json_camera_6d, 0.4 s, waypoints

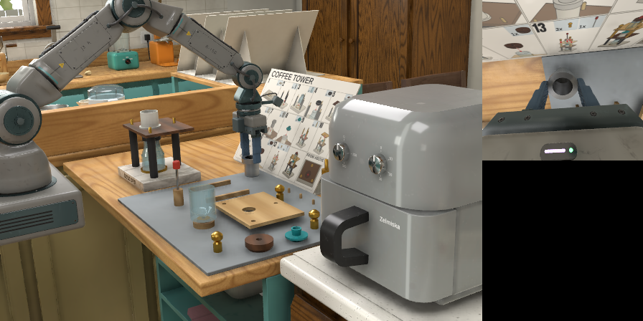R 28 -11 1751, 5 96 28, 48 22 -85, 51. Base. Camera 1422, -5 -96 -27
{"arm": {"position": [0.028, -0.011, 1.751], "rotation": [0.876, -0.178, 0.448, 0.479, 0.217, -0.851], "gripper": 0.051}, "base": [0.000, 0.000, 0.000]}

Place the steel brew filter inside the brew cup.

{"arm": {"position": [0.027, -0.017, 1.749], "rotation": [0.874, -0.179, 0.451, 0.482, 0.216, -0.849], "gripper": 0.041}, "base": [0.000, 0.000, 0.000]}
